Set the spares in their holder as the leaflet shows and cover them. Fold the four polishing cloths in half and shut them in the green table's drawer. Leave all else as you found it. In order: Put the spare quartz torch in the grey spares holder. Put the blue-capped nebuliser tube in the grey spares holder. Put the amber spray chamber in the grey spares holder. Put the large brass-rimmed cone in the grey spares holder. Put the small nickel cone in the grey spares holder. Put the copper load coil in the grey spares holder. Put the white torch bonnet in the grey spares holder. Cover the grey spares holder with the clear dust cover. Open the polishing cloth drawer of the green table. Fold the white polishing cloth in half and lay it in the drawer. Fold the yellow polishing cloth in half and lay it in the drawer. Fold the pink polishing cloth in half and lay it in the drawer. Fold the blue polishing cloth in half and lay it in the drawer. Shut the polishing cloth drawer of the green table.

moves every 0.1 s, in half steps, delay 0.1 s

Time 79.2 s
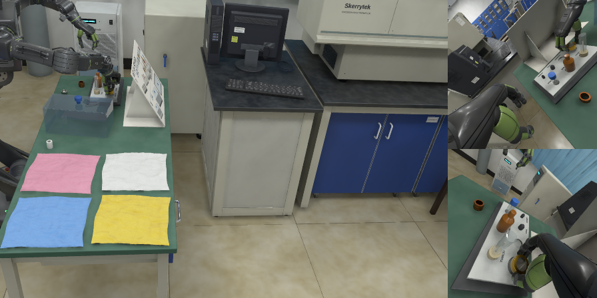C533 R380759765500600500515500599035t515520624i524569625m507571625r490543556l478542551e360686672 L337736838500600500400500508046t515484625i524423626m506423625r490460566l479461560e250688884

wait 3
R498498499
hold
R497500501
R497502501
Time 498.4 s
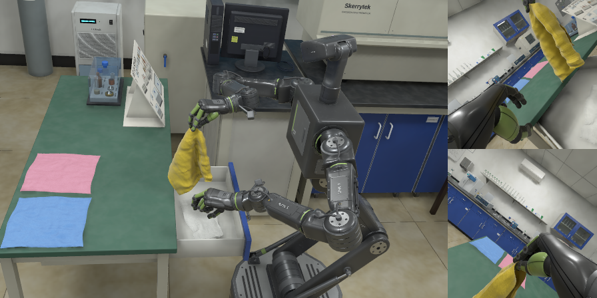C533 R492701595440578482425438477000t514541626i527548625m505550626r490543556l478542551e518700681 L506753540457589514585546473040t515480624i524425625m506425625r490460566l479461559e597700473

R463476472e493486477 L493490496499498497500t500495500i500502500m500503500r500500499
R462482471e494490475 L493492496499498497500t500501500i500501500m500501500r500500501
R459484471 L492490498498498496500m500501500
R459488471 L494492499498498496500t500501500
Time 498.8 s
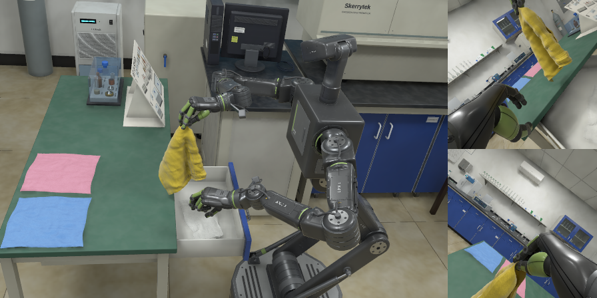C533 R482696588438577482427436477000t514541626i527548625m505550626r490543556l478542551e516696676 L503751539459590512586543474037t515478624i524426625m506426625r490460566l479461559e596699473

R458490473 L494492499499498497500i500501500m500501500
R458490473 L494490499499498497500i501500500
R458492473 L492488498499498497500t500494499i500503499m500503499r500500499
R456492472e496494475 L492490498499498497500t500498500i500502500m500502500
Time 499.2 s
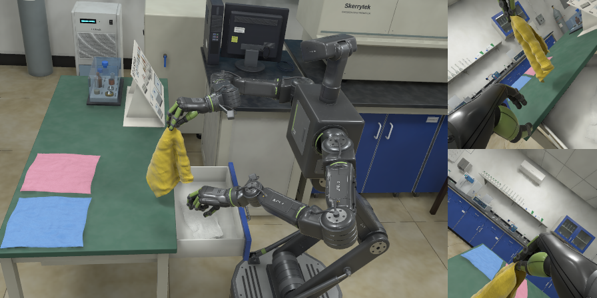C533 R472694581439577482427436477000t514541626i527548625m505550626r490543556l478542551e515695671 L502749538461591511588540475037t515479624i524427625m506427625r490460566l479461559e594698473

R456494472e497490470 L492492498499498497500t500493499i499503500m500503499
R457496475e497492473 L495490497498498496500t500501501i500501501m500501501
R457500475498500499500 L495490497499498495500t500495499i500502500m500503500
R454502476499500497500 L494490499t500502500i501500500m500499500
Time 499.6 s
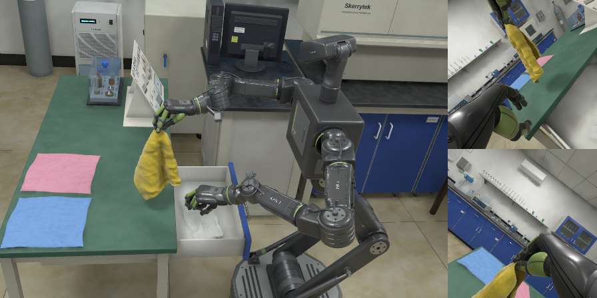C533 R462693575439577482427436477000t514541626i527548625m505550626r490543556l478542551e515693665 L500748537464593510589538476030t515475624i524430625m506430625r490460566l479461559e592697473

R454504476500500496500 L492492498499498497500i500501500m500501500
R456506477501500494500 L492490498499498497500t500502501
R461508480501500494500 L494490499t500496500i499503500m500503500
R468508484503500495500 L496492500499498497500t500501500i500501500m500499500
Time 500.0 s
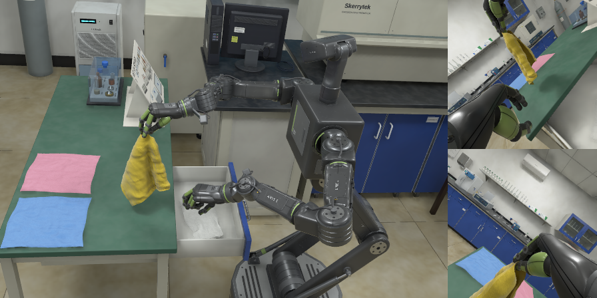C533 R452695569442580482424440477000t514541626i527548625m505550626r490543556l478542551e515693657 L498746536466594509591535477029t515475624i524431625m506431625r490460566l479461559e591697473

R477506489502500497500 L497492501t500501500m500501500
R483502493499500497500 L497494501498500499500
R491500499 Lm500501500
hold
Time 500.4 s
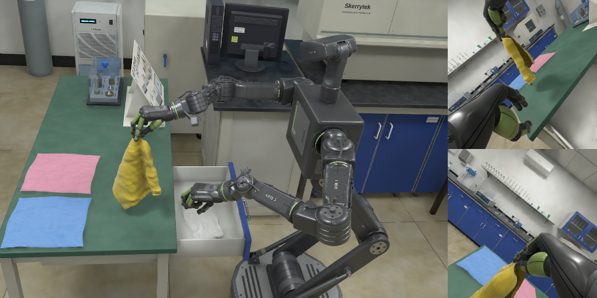C533 R446697566445582483422443476000t514541626i527548625m505550626r490543556l478542551e515692652 L497746536467594508591534477028t515475624i524432625m506432625r490460566l479461559e590696474

hold
hold
hold
hold
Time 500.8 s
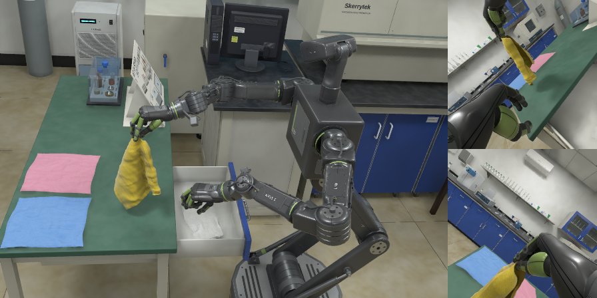C533 R446697566445582483422442476000t514541626i527548625m505550626r490543556l478542551e515693651 L497746536467594508591534477028t515475624i524432625m506432625r490460566l479461559e590696474

hold
hold
hold
hold
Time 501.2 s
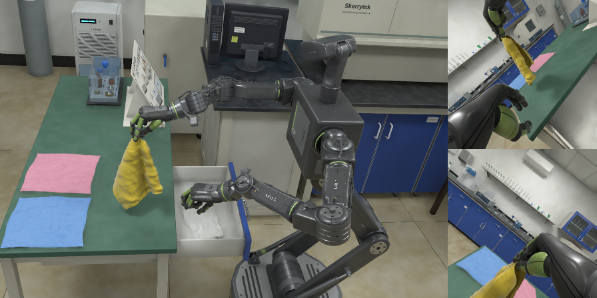C533 R446697566445582483422442476000t514541626i527548625m505550626r490543556l478542551e515693651 L497746536467594508591534477028t515475624i524432625m506432625r490460566l479461559e590696474

hold
hold
hold
hold
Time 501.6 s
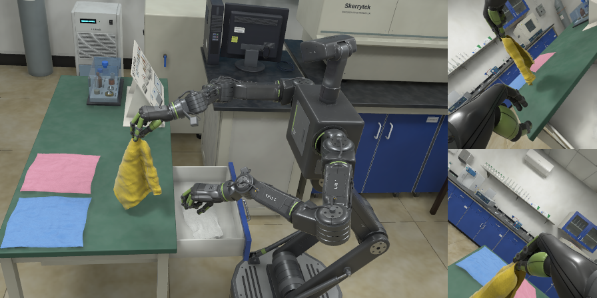C533 R446697566445582483422442476000t514541626i527548625m505550626r490543556l478542551e515693651 L497746536467594508591534477028t515475624i524432625m506432625r490460566l479461559e590696474

hold
hold
hold
hold
hold
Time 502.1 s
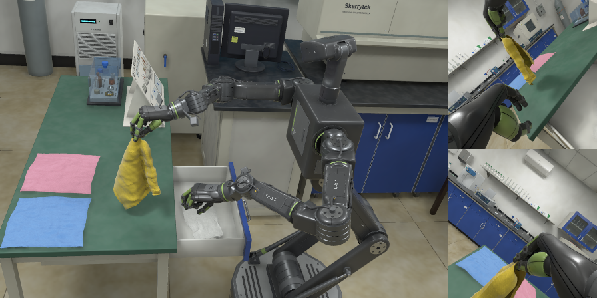C533 R446697566445582483422442476000t514541626i527548625m505550626r490543556l478542551e515693651 L497746536467594508591534477028t515475624i524432625m506432625r490460566l479461559e590696474

hold
hold
hold
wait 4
R502504504 L500498504
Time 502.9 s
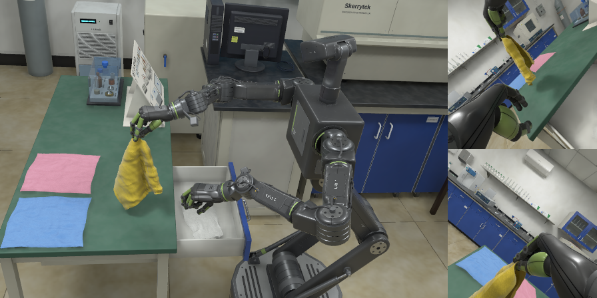C533 R446697566445582483422442476000t514541626i527548625m505550626r490543556l478542551e515693651 L497746536467594508591534477028t515475624i524432625m506432625r490460566l479461559e590696474

R502512508 L499498506
R500522512501500498500e499506509 L497496510501498498500
R500530516502500497500 L494496510499498497500
R501536519 L491496511498498499500
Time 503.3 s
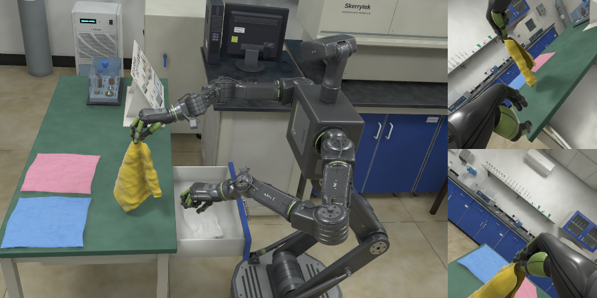C533 R446701567446582483421443476000t514541626i527548625m505550626r490543556l478542551e515694653 L496746537468594508592533478028t515475624i524432625m506432625r490460566l479461559e588696474

R500542521500500496500 L490498513499498497500
R499542522500500496500 L491498516499498497500
R498542527502500497500 L491496516499498497500
R498540527503500495500 L491498516499496497500e474494508
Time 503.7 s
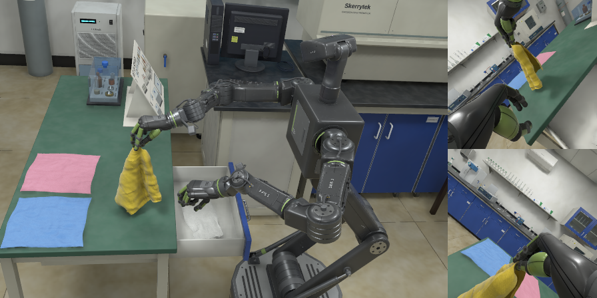C533 R445710572448584484420446475000t514541626i527548625m505550626r490543556l478542551e515699657 L494746539470595507593531479028t515475624i524432625m506432625r490460566l479461559e584696475

R498538527501500494500 L492496514
R496538530501500494500 L490496513499498497500
R496538530502500492500 L490498513499498497500
R494536531502502492500e502508520 L491498516499498497500
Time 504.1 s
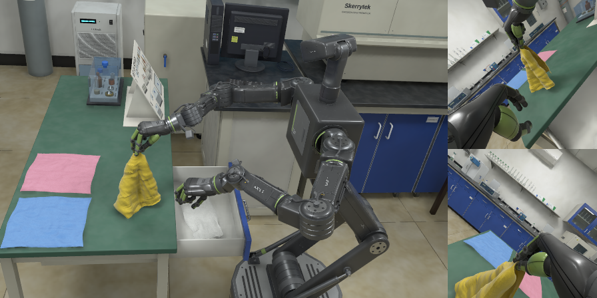C533 R445720577452587486417450474000t514542626i527548625m505550626r490543556l478542551e515703661 L491746542472596506594529481028t515475624i524432625m506432625r490460566l479461559e579695477

R495536532502502492500 L491498516499498497500
R494534534502502492500 L491496516499498497500
R494532534502500492500 L490496513499496497500
R493532535502500492500 L490498513
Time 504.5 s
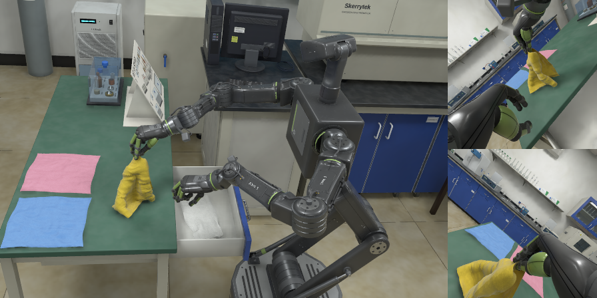C533 R443728584457590488414456474000t514542626i527548625m505550626r490543556l478542551e516705666 L489746545474596506595527483028t515475624i524432625m506432625r490460566l479461559e575696479

R493532535502502492500 L492498514499498497500
R494532538502502492500 L492498514499498497500
R494532538502500492500 L489496515499498497500
R494530538502500492500 L491496516499498497500
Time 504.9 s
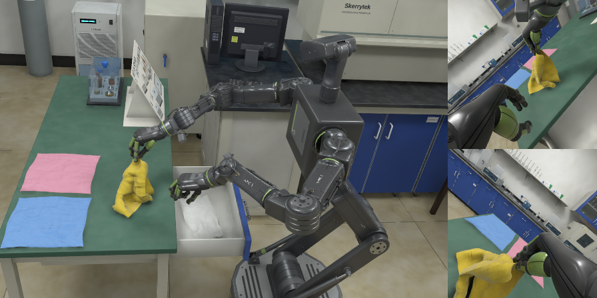C533 R441736592463592490411461474000t514542626i527548625m505551626r490543556l478542551e517708670 L487746547475597505596525484028t515475624i524432625m506432625r490460566l479461559e571696481

R494530538501502494500 L491496516499498497500
R492530537501502494500e505502519 L490498513499496497500
R492530537501500494500 L490498513
R494526538501500494500 L492498514498498499500
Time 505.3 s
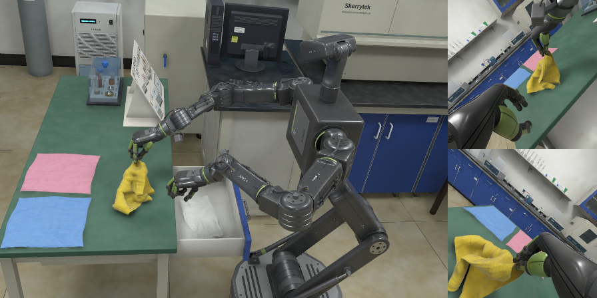C533 R439743600468594491409467474000t514542626i527548625m505551626r490543556l478542551e518710675 L484746550478597504596523486028t515475624i524432625m506432625r490460566l479461559e566695483

R495528541501500494500 L492498514499498497500
R493528540501502494500 L492496514499498497500
R492528542501502494500 L491496516499498497500
R493524540501500494500 L490498513499498497500
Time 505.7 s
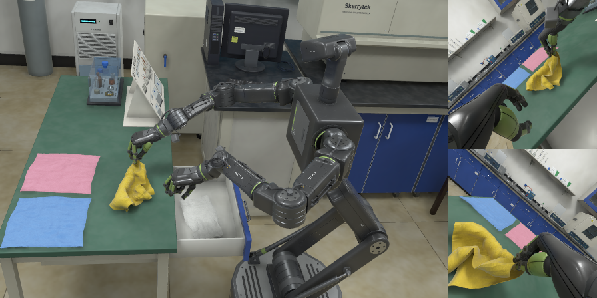C533 R438750608472596492408471475000t514542626i527548625m505551626r490543556l478542551e520711680 L482746553480598503597521488028t515475624i524432625m506432625r490460566l479461559e562695486

R494522543503500495500 L490498513499498497500
R493522544503502495500 L490498513499496497500
R494520543500502496500 L490496513
R494518545500500496500 L490496513499498497500
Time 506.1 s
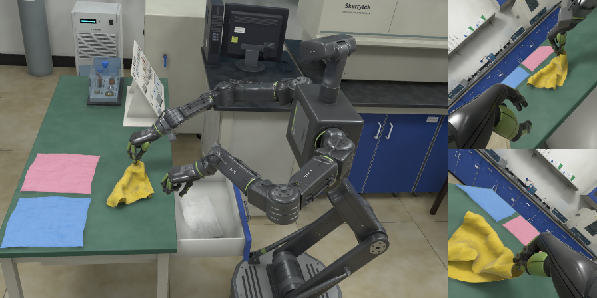C533 R436755617476597494406476475000t514542626i527548625m505551626r490543556l478542551e521713683 L480746555482598502598518490028t515475624i524432625m506432625r490460566l479461559e558695489

R494518545500500496500 L492498514499498497500e483492513
R492516546502502497500 L492498514499498497500
R494514545502502497500e502496513 L492498514499498497500
R494514545500502496500e504492516 L490496513
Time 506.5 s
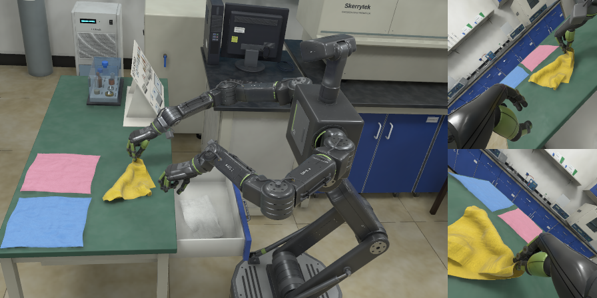C533 R434760627479598495405479475000t514542626i527548625m505551626r490543556l478542551e523713688 L477746558484599502598516491028t515475624i524432625m506432625r490460566l479461559e555694492

R493512547500502496500 L490498513501498498500
R495508544 L492498509499496497500
R497506537501500498500 L493498508
R498504527501500498500 L496496507
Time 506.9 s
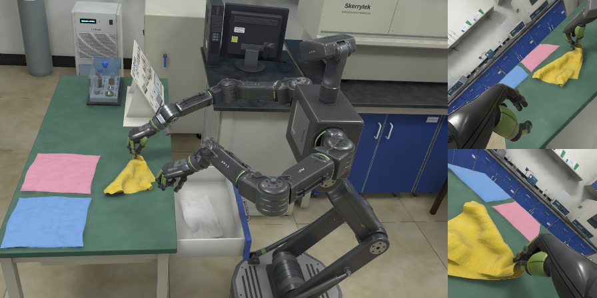C533 R433763637482598495405482476000t514542626i527548625m505551626r490543556l478542551e524712692 L475746560486599501599514493028t515475624i524432625m506432625r490460566l479461559e551694495

R499502518 L497498505
R501500510
L502498501501500498500
hold
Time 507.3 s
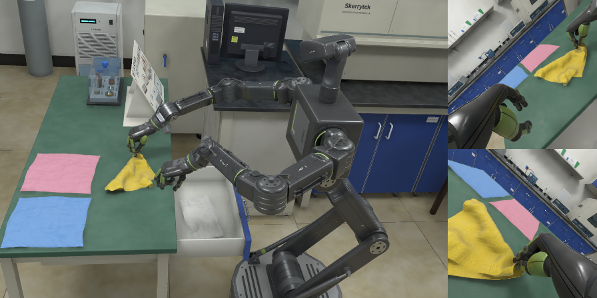C533 R432763640483598496405482476000t514542626i527548625m505551626r490543556l478542551e525712693 L474746561486599501599514493028t515475624i524432625m506432625r490460566l479461559e550694496

hold
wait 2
L503498499
R502498497 L504500498
hold
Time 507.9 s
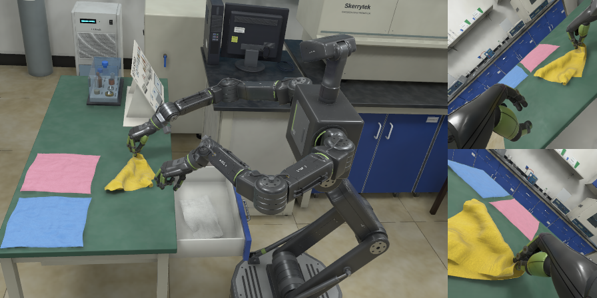C533 R432763640483598496405482476000t514542626i527548625m505551626r490543556l478542551e525712693 L474745561486599501599514493028t515475624i524432625m506432625r490460566l479461559e550694496

hold
hold
L498500503m500499500
R503496499 L494504510498502499500t500501500i500499500
L487508518499504497500m500499500
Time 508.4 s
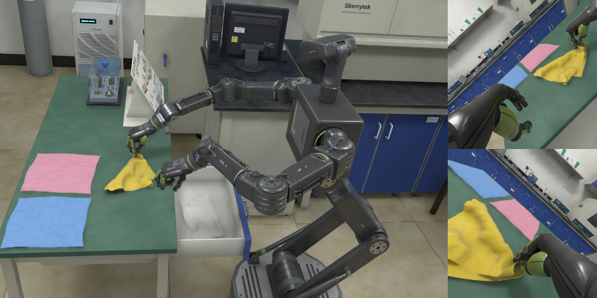C533 R432764640483598496405482476000t514542626i527548625m505551626r490543556l478542551e525712693 L474746561486599501599514493028t515475624i524432625m506432625r490460566l479461559e550694496

L482512522500504496500t500502500i500498500m500498500
L480516530500506496500t500501500
L476520533499506495500t500502500i500498500m500498500
L475520534499508495500
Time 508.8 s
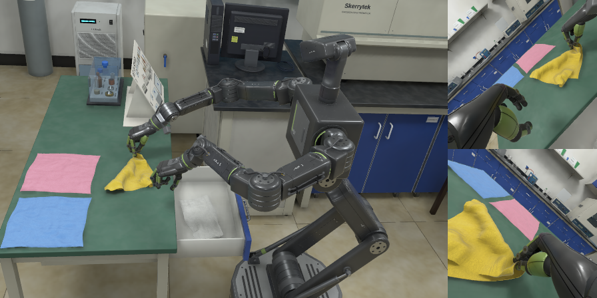C533 R432763640483598496405482476000t514542626i527548625m505551626r490543556l478542551e525712693 L470749566490599501599511490032t515477624i524430625m506430625r490460566l479461559e546695502

L475520534499508495500t500502500i500498500m500498500
L476518533499506495500i500499500e473502542
L476518533499506497500t500502500i500499500m500498500
L475518532499508497500i500499500
